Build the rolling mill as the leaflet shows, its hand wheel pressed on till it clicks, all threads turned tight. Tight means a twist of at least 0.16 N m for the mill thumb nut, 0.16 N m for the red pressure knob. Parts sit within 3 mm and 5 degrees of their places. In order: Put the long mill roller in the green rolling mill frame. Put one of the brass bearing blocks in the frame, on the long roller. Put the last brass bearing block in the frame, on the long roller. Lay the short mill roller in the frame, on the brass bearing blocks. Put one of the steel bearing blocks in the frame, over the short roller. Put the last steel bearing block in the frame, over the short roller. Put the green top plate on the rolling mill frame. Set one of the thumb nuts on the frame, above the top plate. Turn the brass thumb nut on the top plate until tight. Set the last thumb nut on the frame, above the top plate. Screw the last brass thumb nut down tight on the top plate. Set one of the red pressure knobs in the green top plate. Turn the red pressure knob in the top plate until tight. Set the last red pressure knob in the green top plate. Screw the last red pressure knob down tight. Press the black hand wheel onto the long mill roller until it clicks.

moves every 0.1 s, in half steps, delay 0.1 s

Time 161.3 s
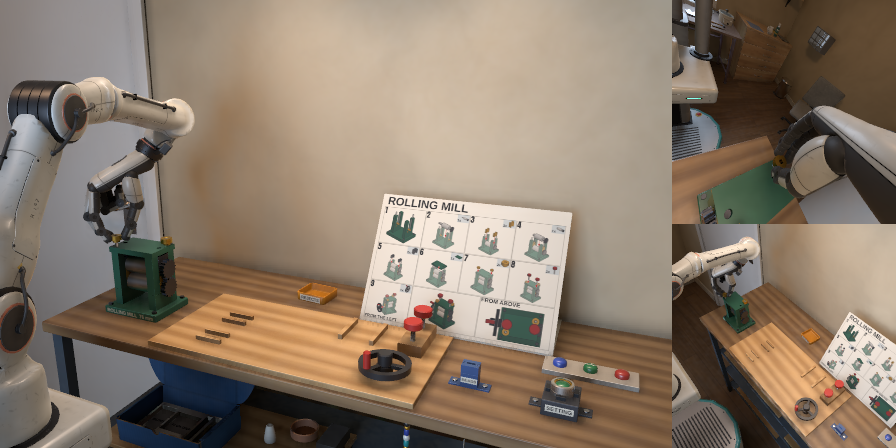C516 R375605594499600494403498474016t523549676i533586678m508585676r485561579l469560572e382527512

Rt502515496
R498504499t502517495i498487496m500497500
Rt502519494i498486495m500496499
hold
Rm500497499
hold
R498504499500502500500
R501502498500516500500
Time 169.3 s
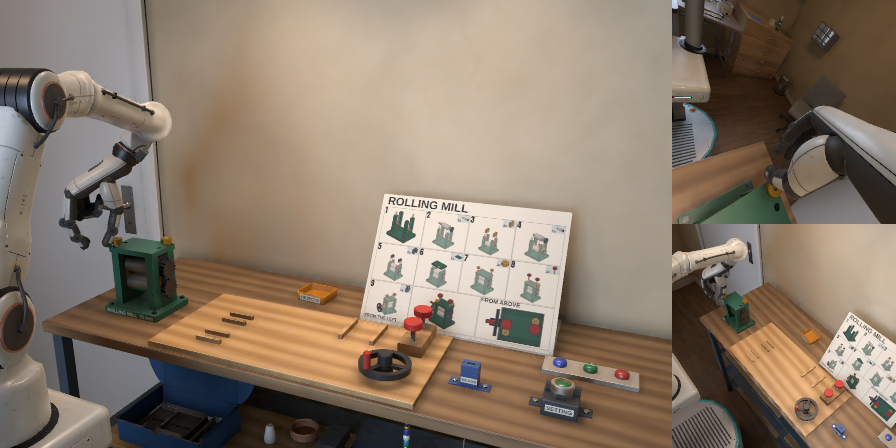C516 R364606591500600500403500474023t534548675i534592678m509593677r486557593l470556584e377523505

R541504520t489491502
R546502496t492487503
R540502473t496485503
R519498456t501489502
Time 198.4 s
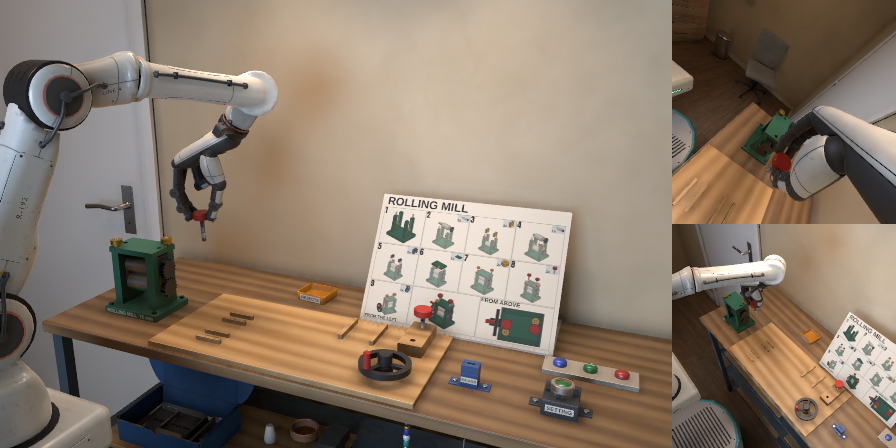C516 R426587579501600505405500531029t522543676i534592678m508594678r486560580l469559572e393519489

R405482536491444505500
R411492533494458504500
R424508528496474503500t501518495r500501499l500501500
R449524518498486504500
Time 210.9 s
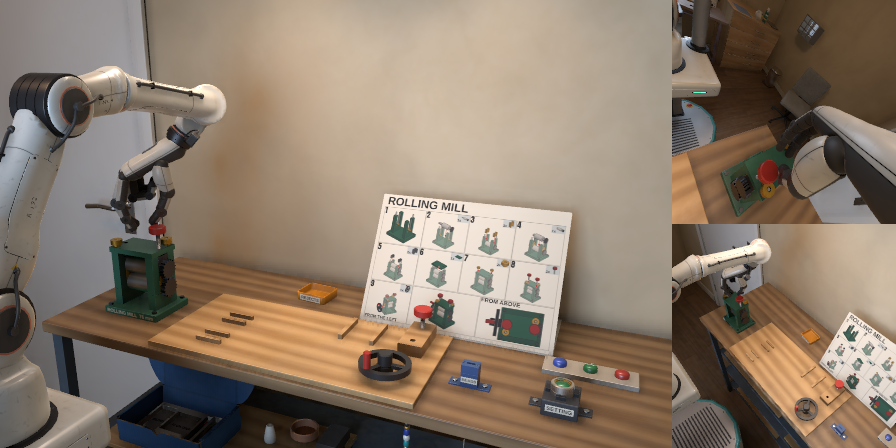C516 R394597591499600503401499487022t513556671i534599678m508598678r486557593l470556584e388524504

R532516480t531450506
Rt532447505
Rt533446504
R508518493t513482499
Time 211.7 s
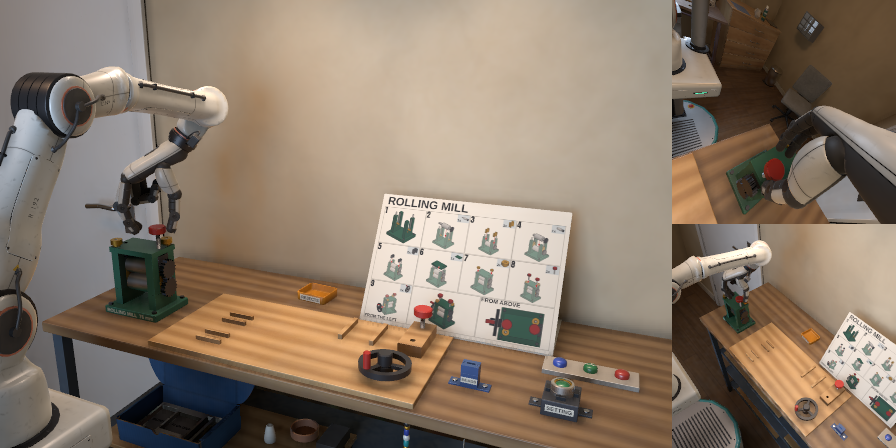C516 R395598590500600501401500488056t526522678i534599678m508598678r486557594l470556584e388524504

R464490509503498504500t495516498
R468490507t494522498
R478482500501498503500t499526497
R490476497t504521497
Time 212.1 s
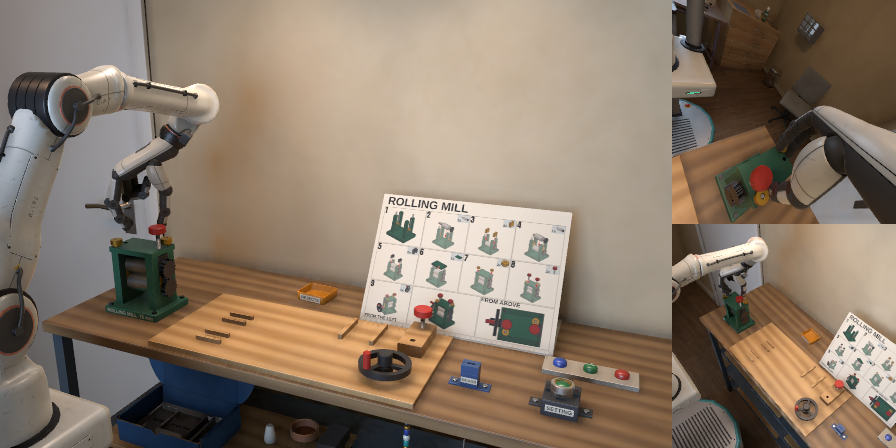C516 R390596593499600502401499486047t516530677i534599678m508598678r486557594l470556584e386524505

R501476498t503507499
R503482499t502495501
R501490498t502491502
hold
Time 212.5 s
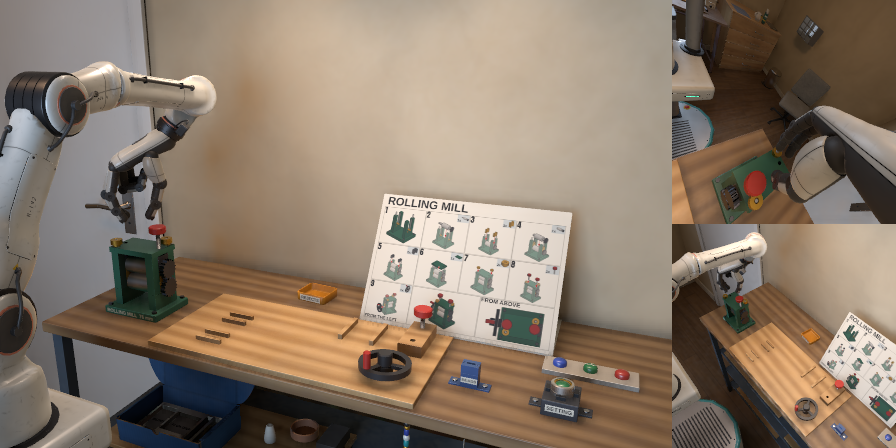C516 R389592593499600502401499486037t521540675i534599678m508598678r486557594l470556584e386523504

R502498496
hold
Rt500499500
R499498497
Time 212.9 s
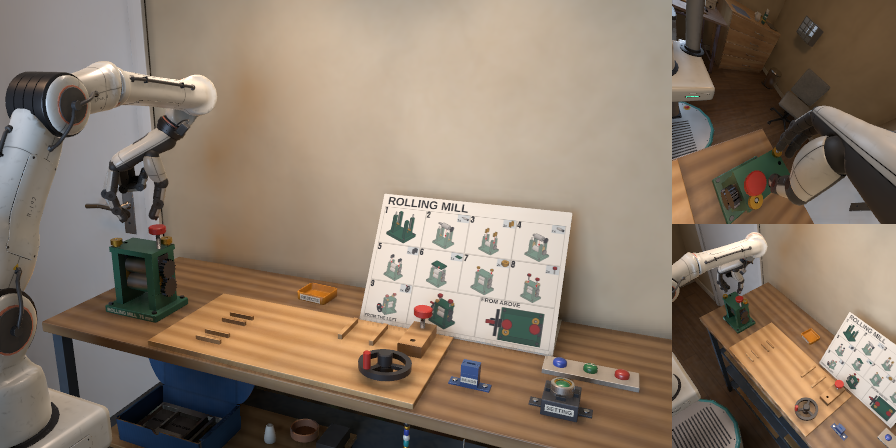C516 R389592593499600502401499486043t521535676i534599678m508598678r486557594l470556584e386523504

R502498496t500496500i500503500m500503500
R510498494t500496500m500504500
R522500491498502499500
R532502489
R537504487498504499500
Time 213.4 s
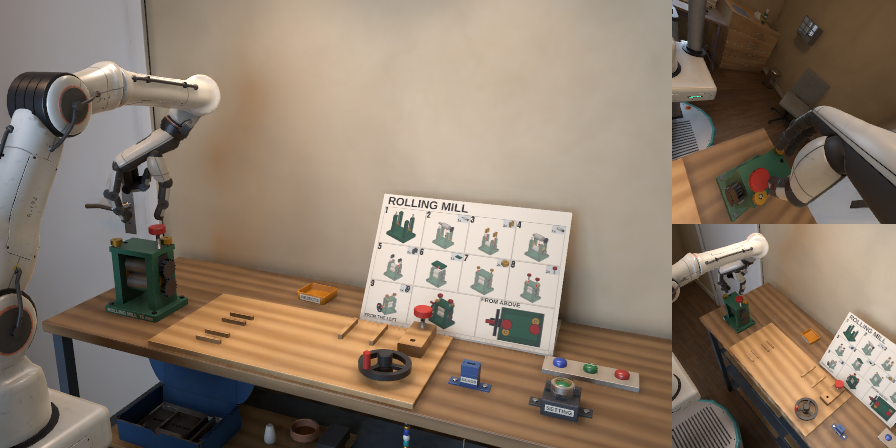C516 R392592592499600502401499487050t521531676i534602678m508602678r486557594l470556584e386524504

R537504487
R535506488499502497500
R522512491
R512518494
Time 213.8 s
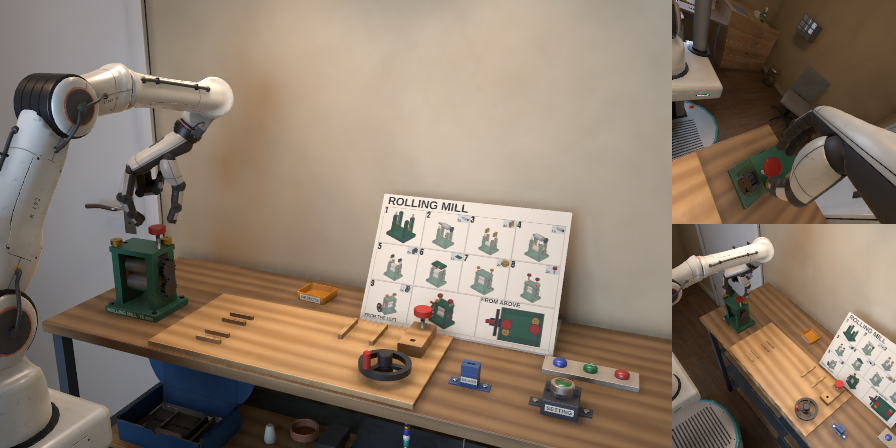C516 R400594590500600501401500489050t521531676i534602678m508602678r486557594l470556584e389524504

R504520495
R502518496
R499508497
hold
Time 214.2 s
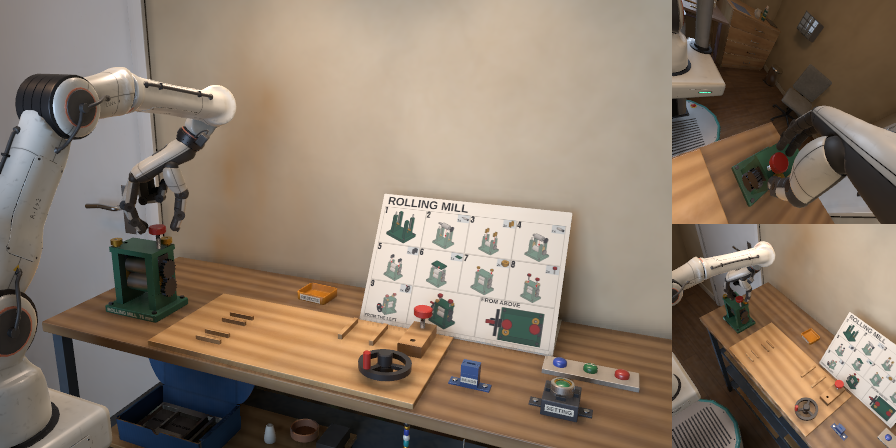C516 R401598589500600501401500489050t521531676i534602678m508602678r486557594l470556584e390524504

hold
Rt500503500i500498500m500498500
Rt500505500i500496500m500496500
Rt500505500
Rt500504500i500496500m500496500
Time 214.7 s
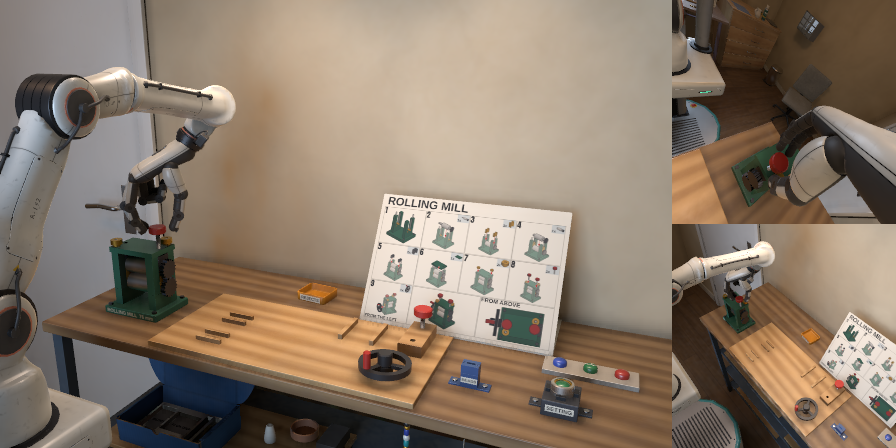C516 R401598589500600501401500489044t521534676i534599678m508600678r486557594l470556584e389524504

Rt500503500i500496500m500496500
Rt500503500m500496500
Rt500503500i500496500m501496500
Rt500503500i500501500m501496500
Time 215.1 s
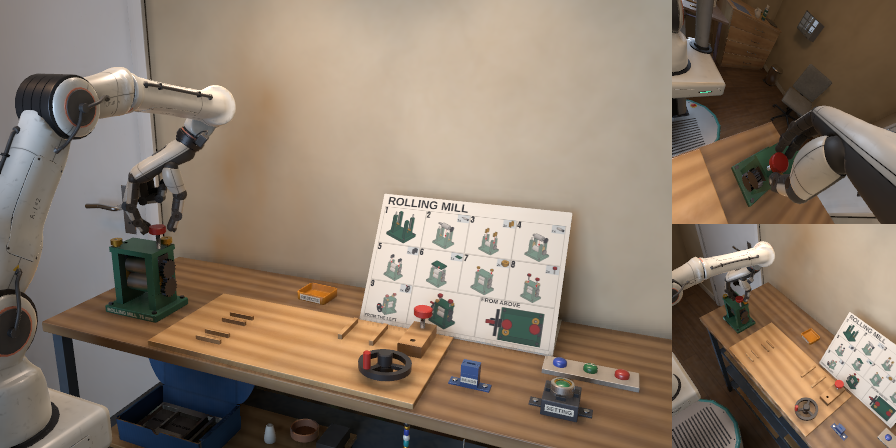C516 R401598589500600501401500489036t522538676i534596678m508595678r486557594l470556584e389524504

Rt500504500m500496500
Rt500504500m500501500
Rt499500500i499500500m500499500
Rt500507498i499496499m500495498r500500498l500500499
Rt501515496i499491499m499490497r500500496l500500496
Rt502521494i499489498m499488496l501500496
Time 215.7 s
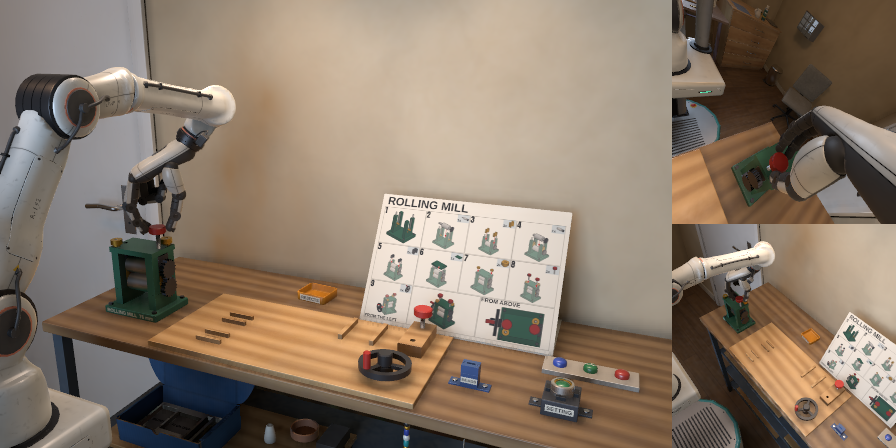C516 R401598589500600501401500489033t521541676i533596678m509594678r486557594l470556584e389524504

Rt501513497i499494499m500492497r500500496l501501496
Rt501514496i499494498m500492497r500500496l501501496
Rr499500496
Rr499501496l500501497
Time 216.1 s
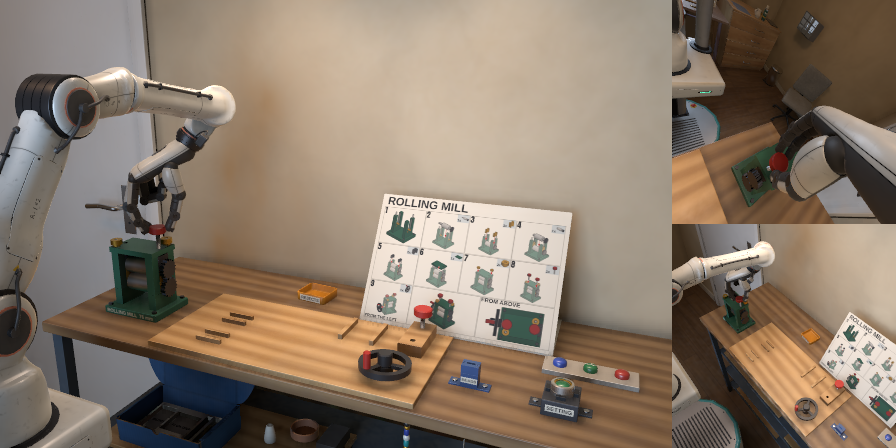C516 R401598589500600501401500489030t521542676i533594678m509592678r486557588l470557579e389524504

Rr500501496l500501497
Rt501510498i499495499m500494498l500500498
Rt500503499i500498499m500498499r500500501l501499500
Rt500499500i500501500m500501500r500499503l500499502
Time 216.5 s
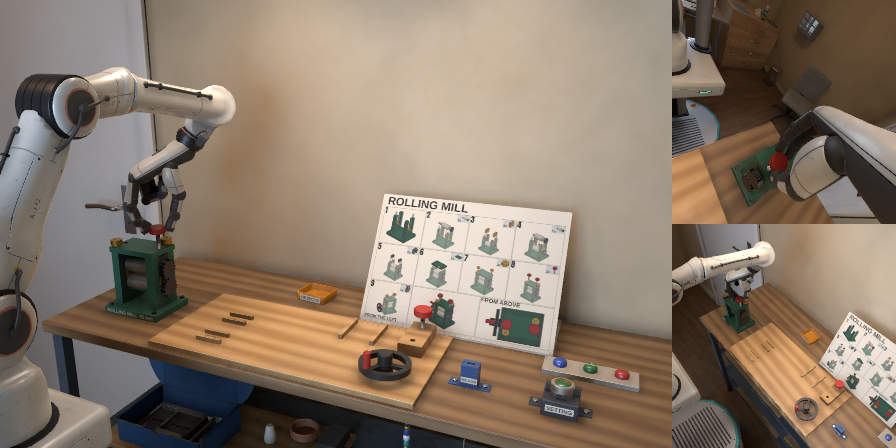C516 R401598589500600501401500489030t522542676i534594677m509592678r486558584l470558575e389524504

Rt500499500i500501500m500501500
Rt500498500i500502500m500502500l500500501
Rt500498500i500502500m500502500
Rt500497500i500504500m500503500
Ri500502500
Rt500497500m500503500r500500502l501500502
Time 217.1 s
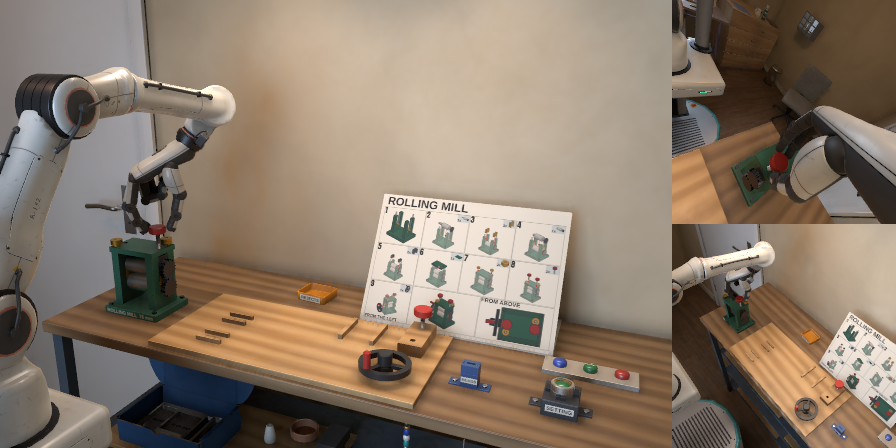C516 R401598589500600501401500489038t521538676i534599678m509596678r486557586l469557577e389524504

Rt500497500i500499500r500500503l501498504
R496500494r499501505
R482502473r499501504l500499503
R464502454r500500503l500500503
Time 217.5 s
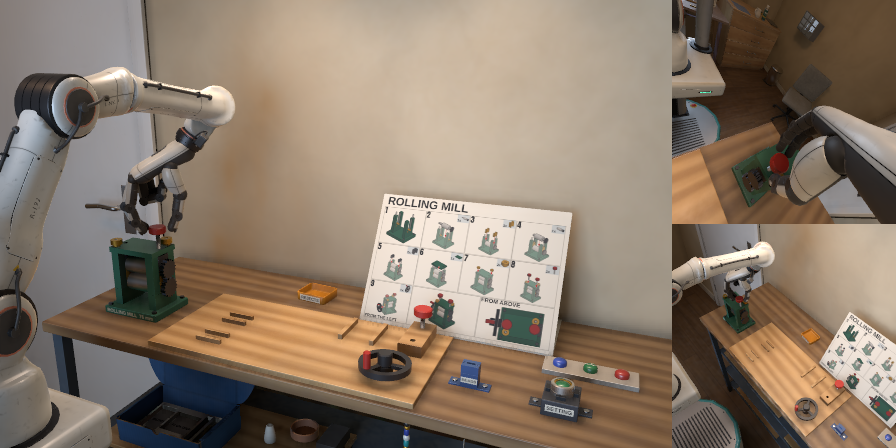C516 R400598588500600501401500489042t521535676i534598678m509599678r486557590l470555581e389524504

R452498461r500500503
R445498485l500500502
R450498516t499507500r500500501
R461498539t495509499
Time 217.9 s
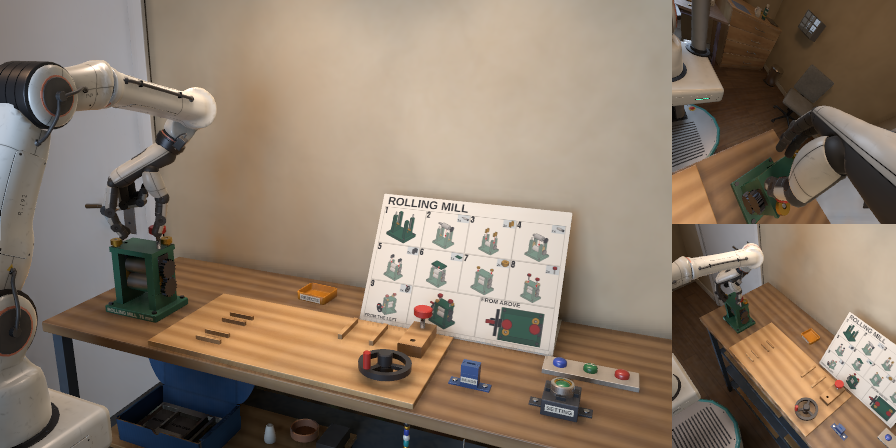C516 R390599582501600501401501490049t527529677i534598678m509599678r486557594l470555584e384519496

R486498553t489510499
R507500559t486513499
R527500551t478513499
R542500533t468510500
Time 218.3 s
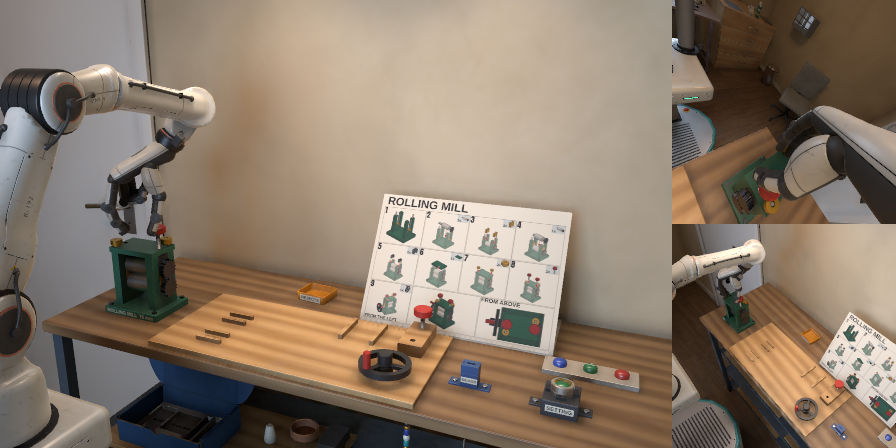C516 R390598589500600499400500493043t554534675i534598678m509599678r486557594l469555584e385522502

R545500508t460504500
R537498487t456495501
R518498471t457487502
R498498468t462480502
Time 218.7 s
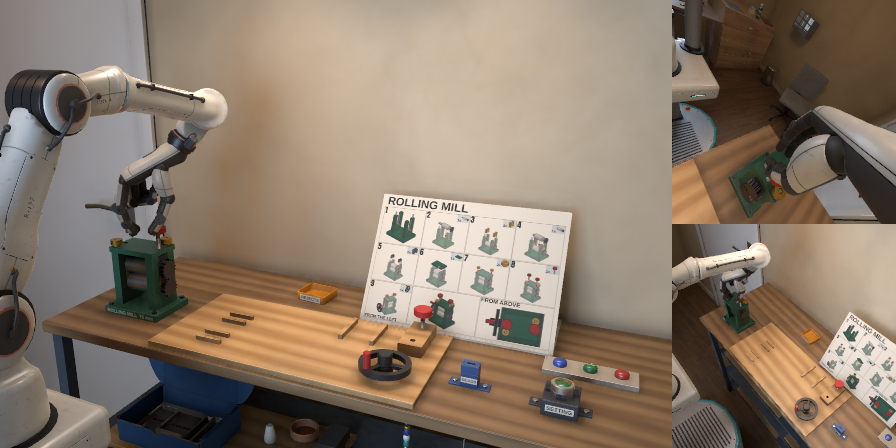C516 R396599586499600500400499492023t538554672i534598678m509599678r486557594l469555584e387523502

R474498481501494498500t463477500
R459498498t469478499
R455500525t473483498
R463500549
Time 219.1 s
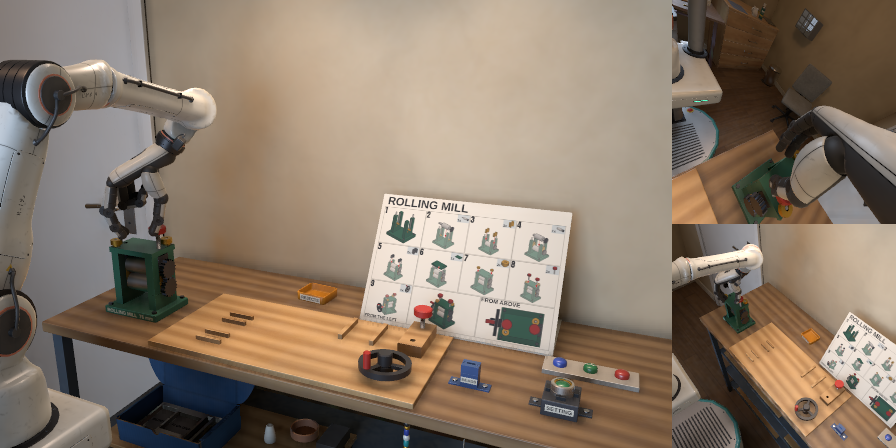C516 R391598581501600500400501492047t520530676i534598678m509599678r486557594l469555584e384519496

R484502566
R507504572t466505496
R530504561t461507497
R545504544t451506497
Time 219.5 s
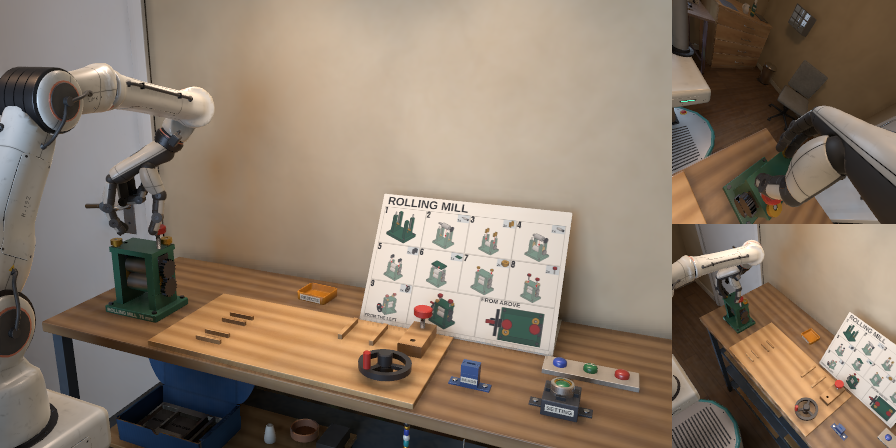C516 R389598588500600498400500496050t546527676i534598678m509599678r486557594l469555584e385522501

R548504516t448501498
R543504494
R525504476t450485499
R500504471t457478500
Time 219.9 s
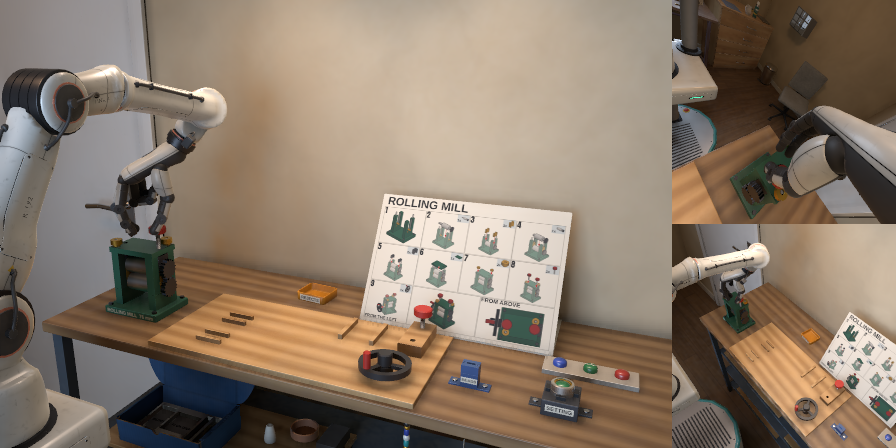C516 R396598585500600499400500494030t534547675i534598678m509599678r486557594l469555584e387522502

R471502482t464479498
R446502496
R442500519t491507497
R450498540t503520500
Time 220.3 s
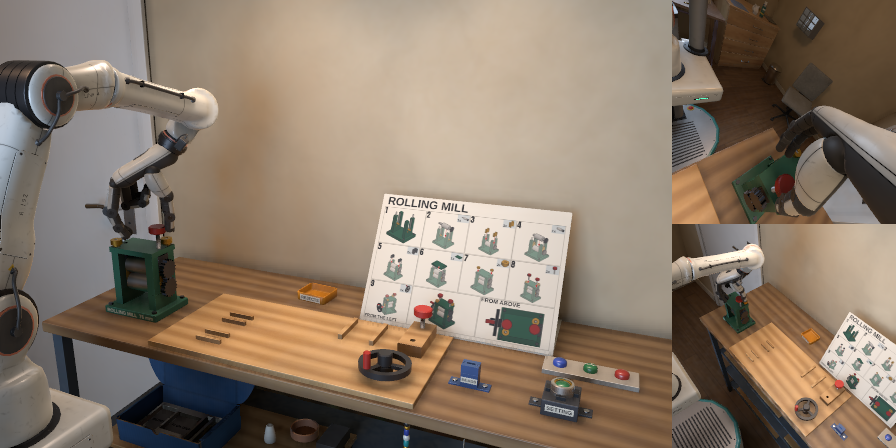C516 R392599583502600501400502491072t496506674i534598678m509599678r486557594l469555584e384519496

R475498552t511531502
R507498550t520527502
R537500533t519511502
R553500510t516502502
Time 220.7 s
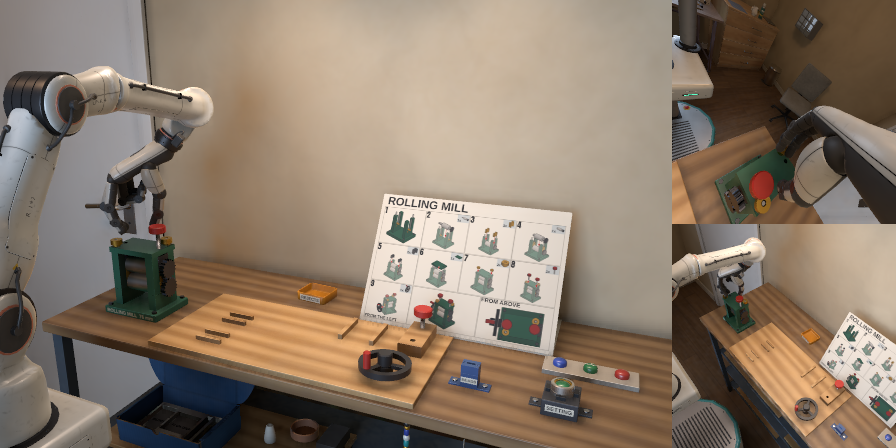C516 R389599593501600500401501489041t506536675i534598678m509599678r486557594l469555584e385523505

R552498480t512497502
R538498458
R512498443t506499500
R483498443
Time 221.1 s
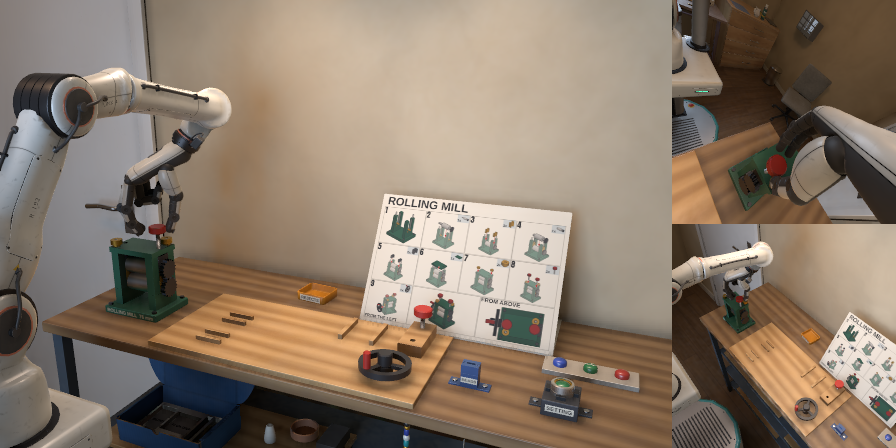C516 R398599589500600501401500489045t519532677i534598678m509599678r486557594l469555584e388524504

R459498460t504503500
R445498485
R447498517t500505499
R460498541t497505499
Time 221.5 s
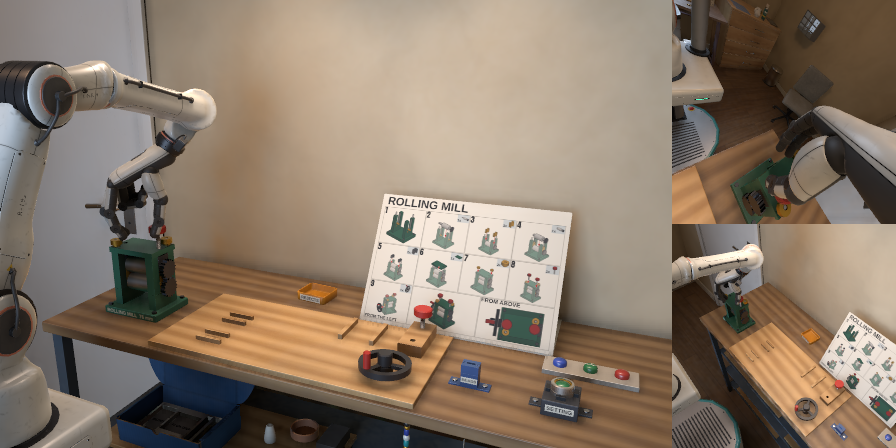C516 R390599582501600501401501490046t527531677i534598678m509599678r486557594l469555584e384519496

R487500556t492504499
R514500558t488498500
R543502540t488491501
R558504513t492487502
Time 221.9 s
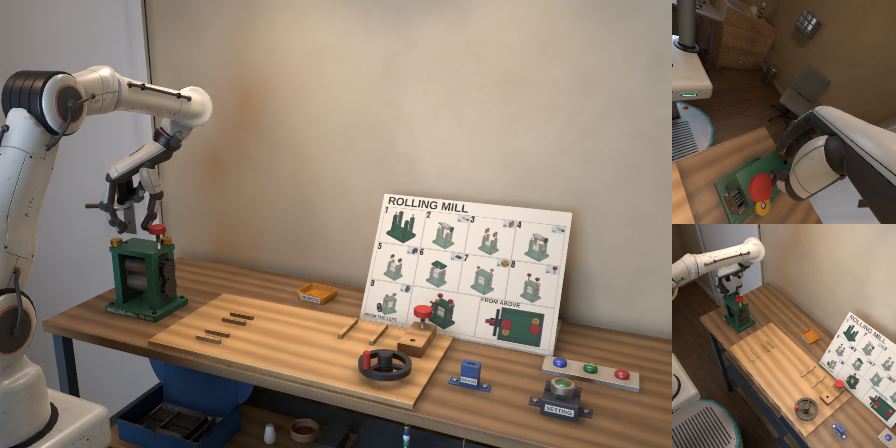C516 R388599593500600500401500490033t522545674i534598678m509599678r486557594l469555584e385523504

R554500479t497487502
R540498459t500493501
R520496467t504499501
Rt505502500
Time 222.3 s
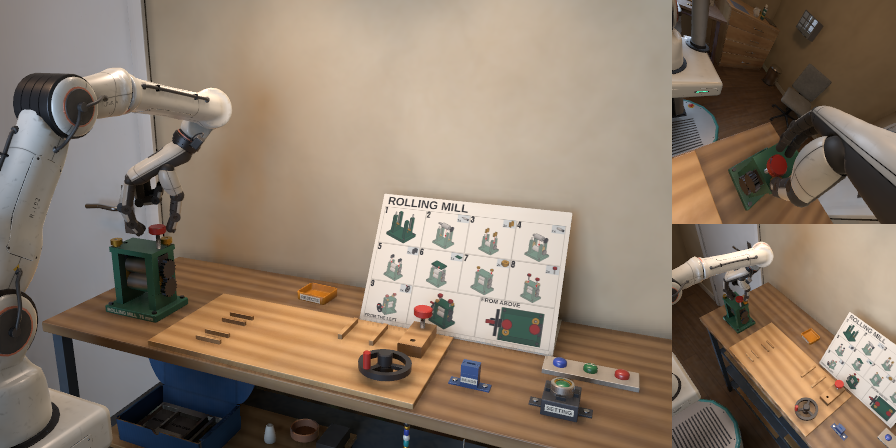C516 R399599589500600501401500489046t517531677i534598678m509599678r486557594l469555584e389524504

Rt504503500
hold
R498498495
R491498473
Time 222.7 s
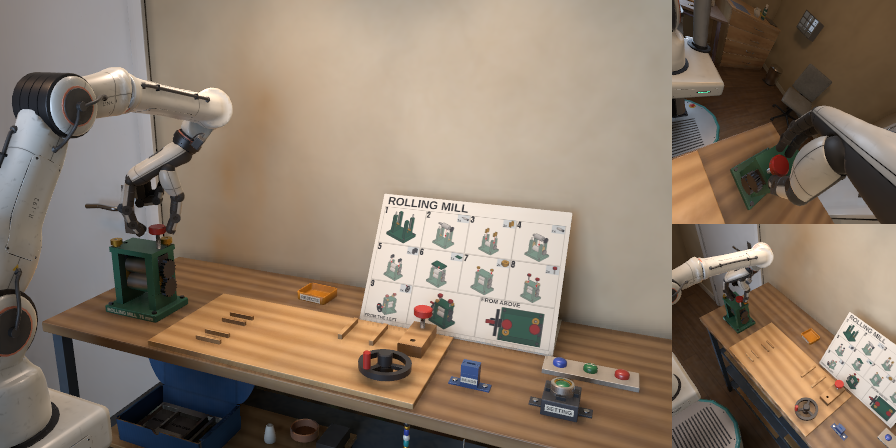C516 R399599589500600501401500489044t521533677i534598678m509599678r486557594l469555584e389524504

R478498454t500502500
R459496460
R445496485t501505499
R447498517t499507499
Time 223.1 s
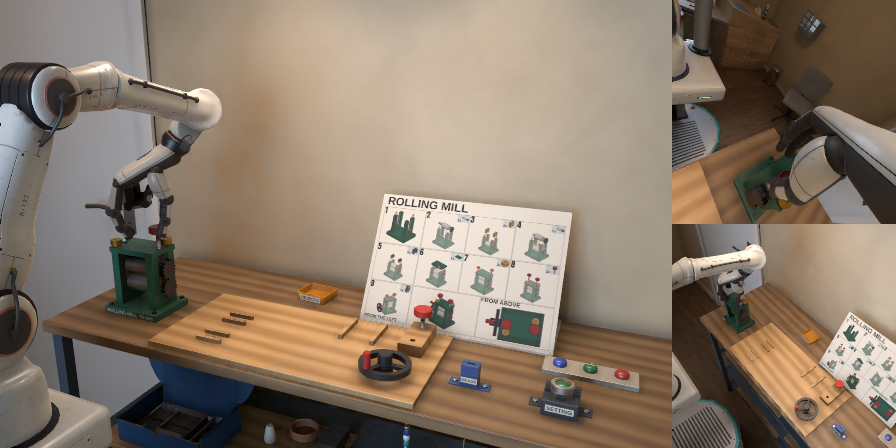C516 R393599582501600501401501490048t523530677i534598678m509599678r486557594l469555584e385520497

R460498541t496507499
R484498557t490508499
R510500562t487504499
R540504546t483495500
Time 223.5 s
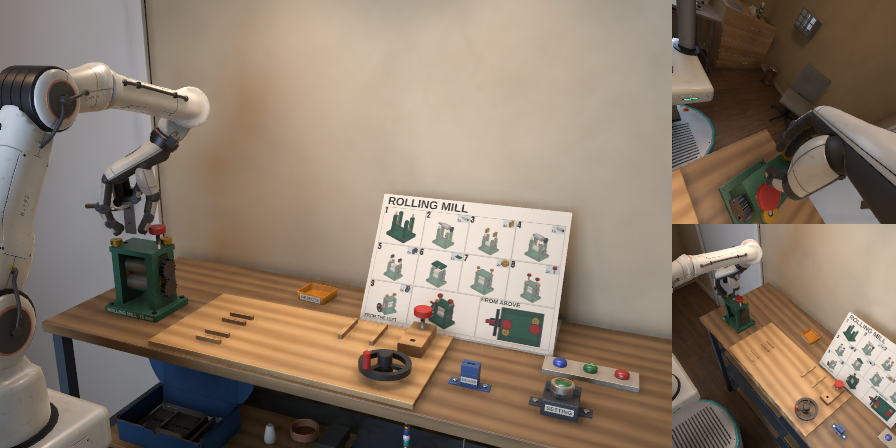C516 R387598589501600500400501491032t530545675i534598678m509599678r486557594l469555584e384521500

R558506517t488490501
R558502481t493487502
R543498461t498491502
R520496467t504496501
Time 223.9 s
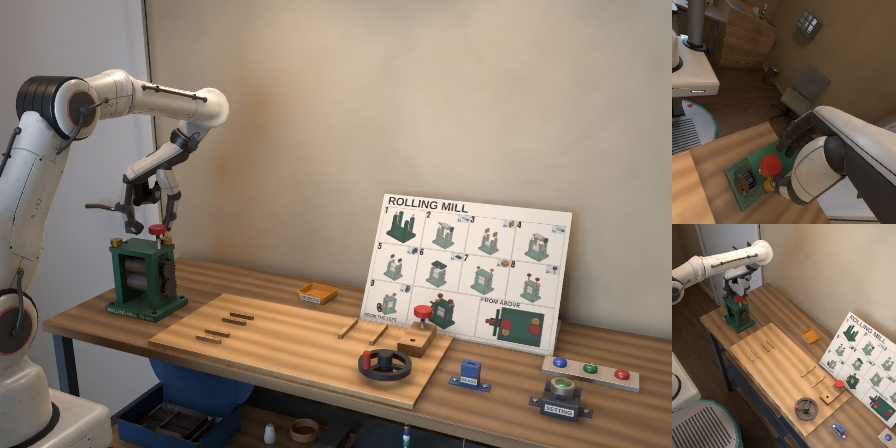C516 R397599591500600500401500489042t514535676i534598678m509599678r486557594l469555584e388525506

Rt506499501
Rt506501500
hold
R499498493t502502500
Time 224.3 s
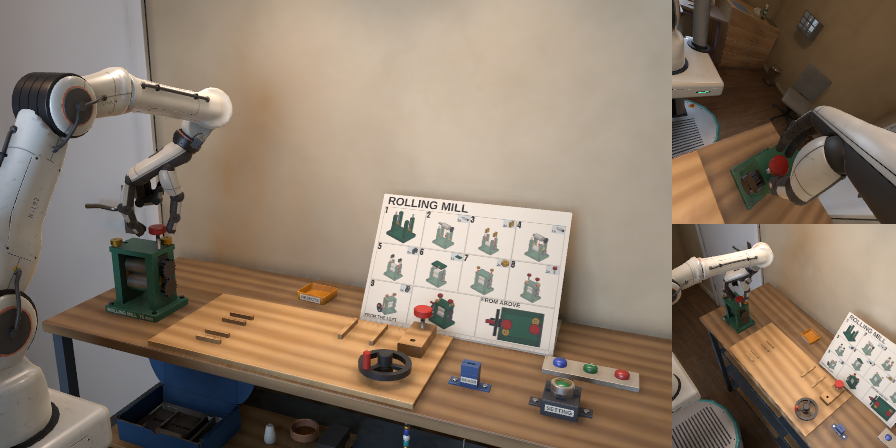C516 R399599589500600501401500489045t520533677i534598678m509599678r486557594l469555584e389524504

R492498472
R478498454
R460496463
R447496486t501505499
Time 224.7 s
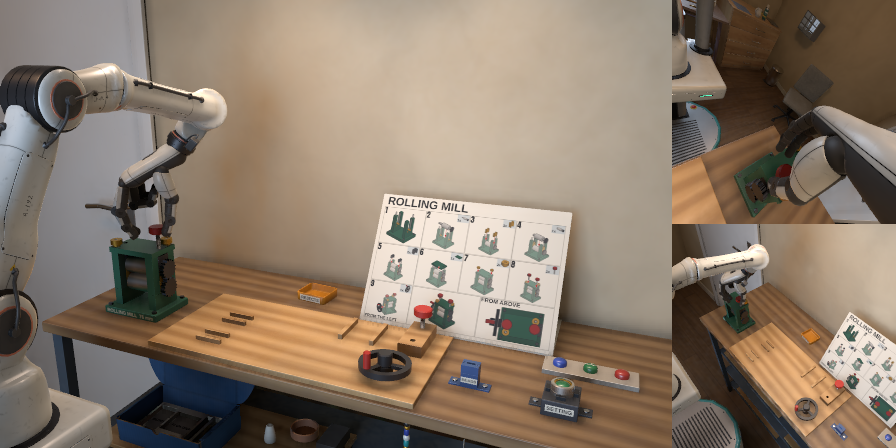C516 R396599583501600501401501489047t522531677i534598678m509599678r486557594l469555584e386521499

R447498517t499506499
R458498542t497508498
R484498557t491508498
R506498561t483512498
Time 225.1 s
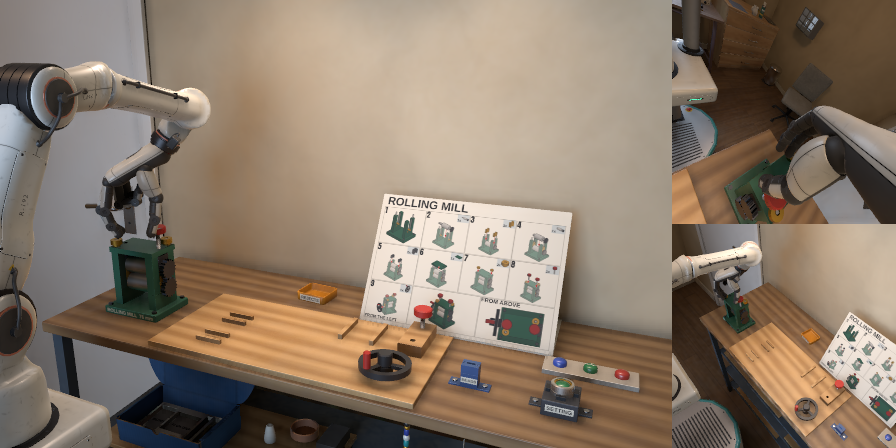C516 R388599586501600499400501491051t540527677i534598678m509599678r486557594l469555584e383520498

R529498550t476512499
R546498533t464507500
R552500507t458498501
R547500489t454488503
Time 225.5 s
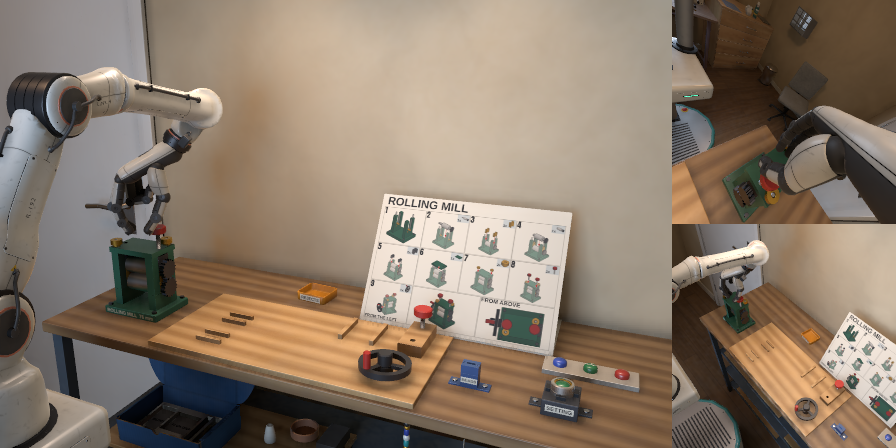C516 R393599590499600499400499494023t552554671i534598678m509599678r486557594l469555584e387524505

R534500494t454478504
R520502510t458471504
Rt460470502
Rt473486497
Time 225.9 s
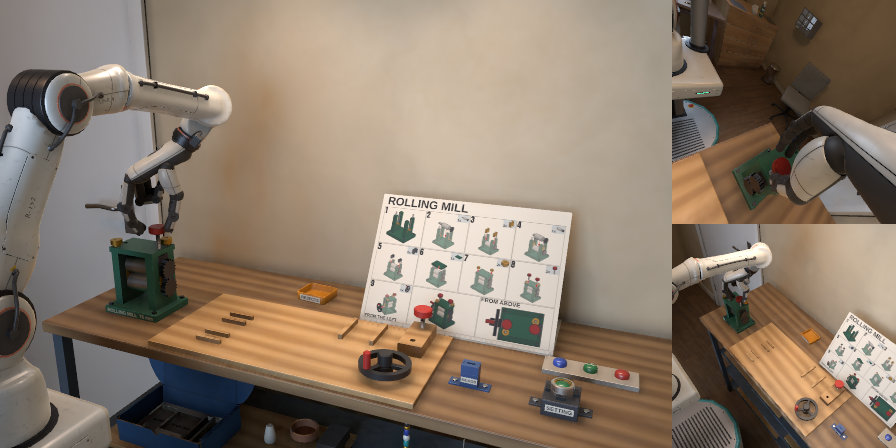C516 R399598588500600501400501491044t509533675i534598678m509599678r486557594l469555584e388523502

Rt508499502
Rt520507503
R501496494t522509503
R499496493
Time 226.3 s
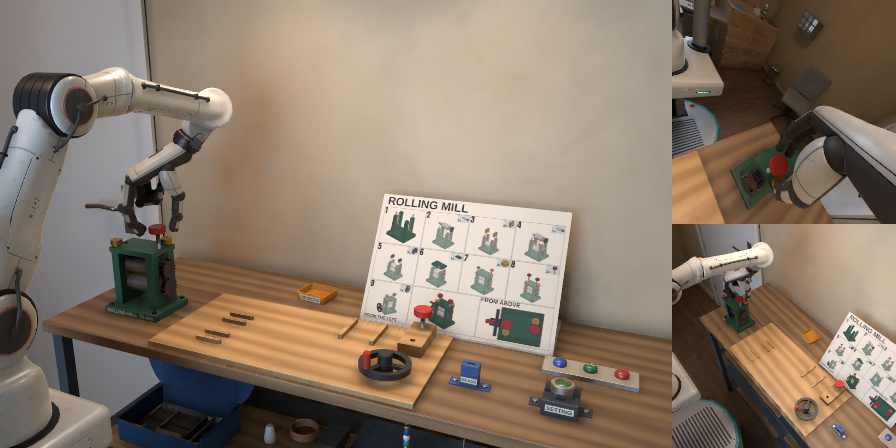C516 R399599589500600501401500489047t513530677i534598678m509599678r486557594l469555584e389524504

Rt505503500
R500498496
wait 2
R504496497t502498500i500504501m500504500
R510496498t502497499
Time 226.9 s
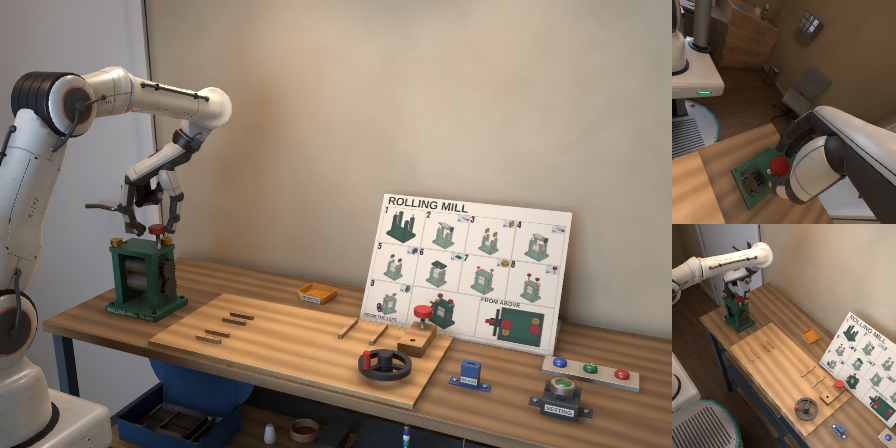C516 R399599588500600501401500489044t520533677i534598678m509599678r486557594l469555584e388523503

R510496498i500504500
R507496499t500498500
hold
Rt499500500
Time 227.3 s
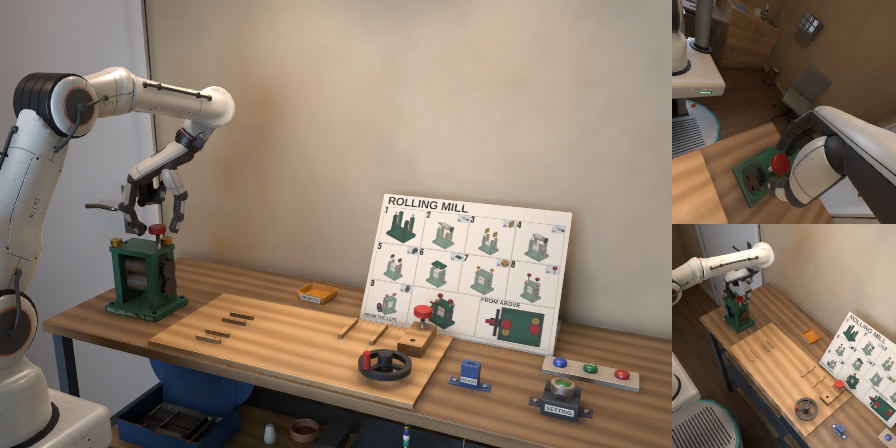C516 R400598588500600501401500489051t522530676i534602678m509603678r486557594l469555584e389524504

R501498498
Rt499506500i500496500m500495500
Rt500505500
Ri500496500m500495500
Rt500504500i500496500m500495500
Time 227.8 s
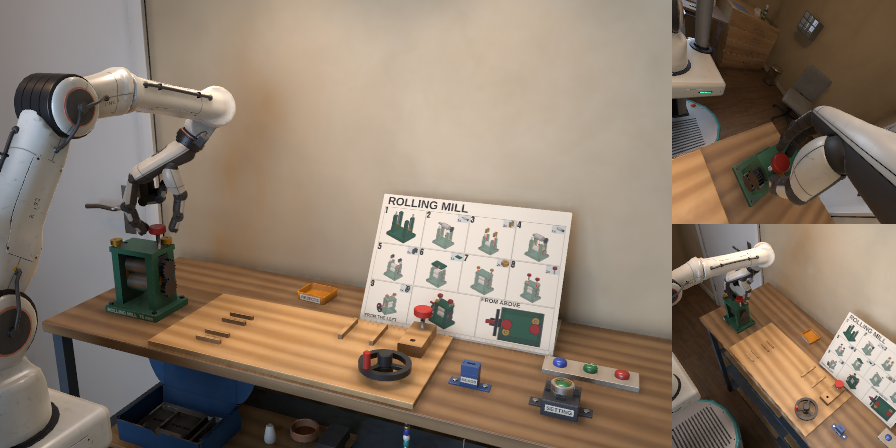C516 R401598589500600501401500489043t521535677i534599678m509598678r486557594l469555584e389524504

Ri500496500m500495500
Rt500504500i500496500m500495500
Rt500504500i500496500m500499500
Rt500504500i500496500m500500499
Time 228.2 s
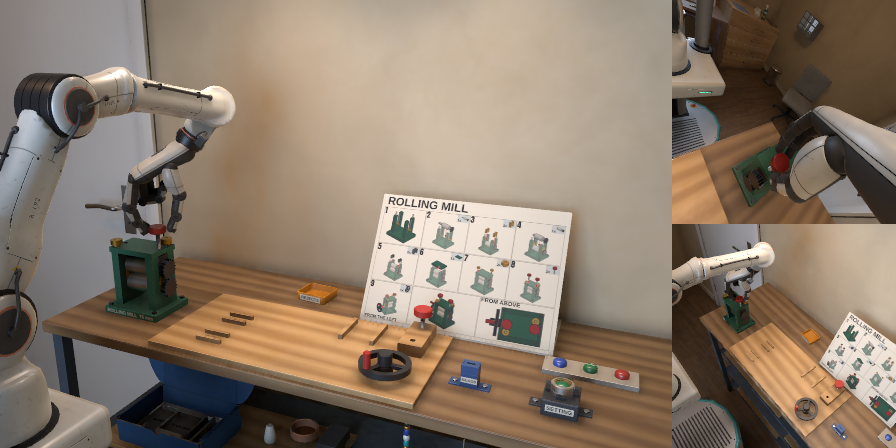C516 R401598589500600501401500489035t521538677i534595678m509594679r486557594l469555584e389524504

Rt500504500i500496500
Rt500502499i500499500m500497499
Rt501510497i499495498m500492498r500500497l501501498
Rt501518495i498491497m500489497r500500496l501501496
Rt502521494i498489497m499489496r500500496
Rt501514497i499493499m499492498r500500496l501501496
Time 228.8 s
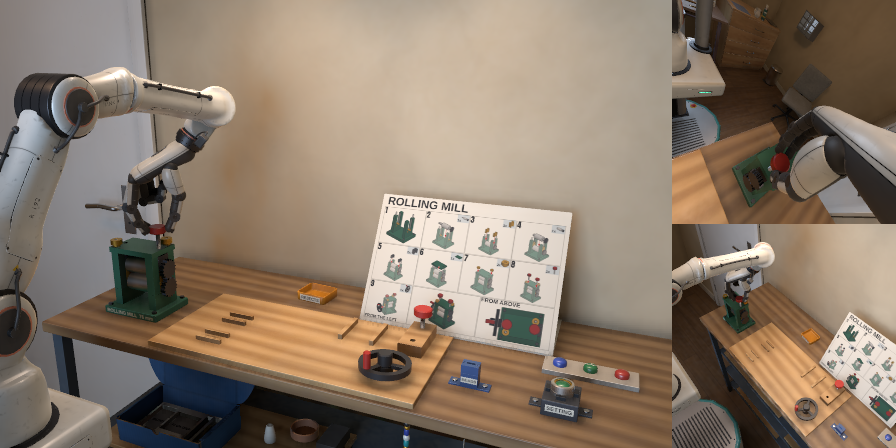C516 R401598589500600501401500489030t522542676i534593678m509593678r486557591l470556582e389524504

Rt501513497r500500496l501501497
Ri499493498r500500496l501501497
Rr500501496l500501497
Rt500507499i499497499m500496499r500500499l500500499
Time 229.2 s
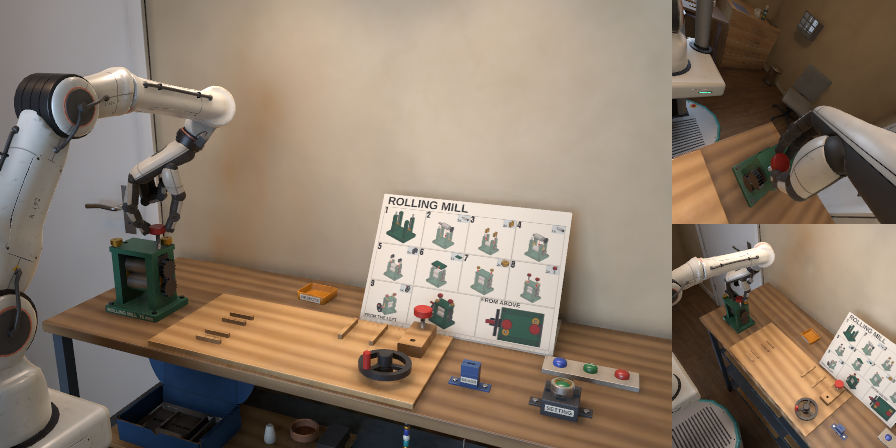C516 R401598589500600501401500489030t522542676i534592678m508593678r486557586l470557578e389524504

Rt500501500i500500501m500501500r500500502l500499502
Rt500499500i500501500l500499502
Rt500498500i500501500m500502500
Rt500498500i500502500m500502500
Rt500497500i500503500m500503500
